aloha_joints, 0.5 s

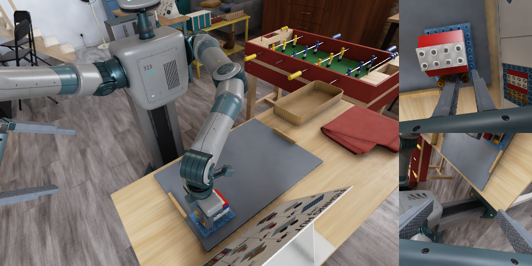R joints -40 124 38 67 162 -112 -12, 510 -444 386, -33 66 -67, 23 -63 -74, 128. L joints 94 -17 -106 45 -75 81 -31, 672 -187 60, 0 0 -100, 100 -1 0, 25. Torso joints 611. Camera 989 -353 732, -66 38 -65, 57 82 -10
[1.644, -0.288, -1.848, 0.784, -1.310, 1.412, -0.543, 0.20, -0.691, 2.170, 0.661, 1.175, 2.822, -1.949, -0.203, 1.00, 0.611]

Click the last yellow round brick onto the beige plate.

[1.737, -0.283, -1.824, 0.788, -1.247, 1.475, -0.549, 0.20, -0.690, 2.169, 0.661, 1.177, 2.821, -1.948, -0.203, 1.00, 0.612]
